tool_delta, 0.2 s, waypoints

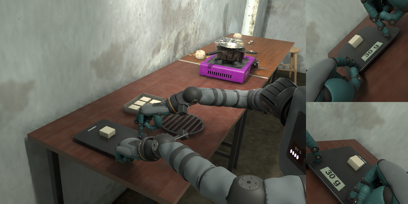R -17 528 871, -34 94 -4, -93 -33 16, 0, tips 21 44 80, 18 48 125, 6 44 74, -10 40 66, -22 39 60. L -48 556 723, -19 96 21, 65 28 -71, 0, tips 33 -78 95, 29 -111 121, 5 -40 64, -10 -38 59, -22 -38 55. Camera 563, 2 42 91, 100 -4 0

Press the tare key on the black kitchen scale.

R499498507500500500500t500500500i500500500m500500501r500500500l500500500 L500503505497500500500t500500500i499505502m500500500r500500500l501500500
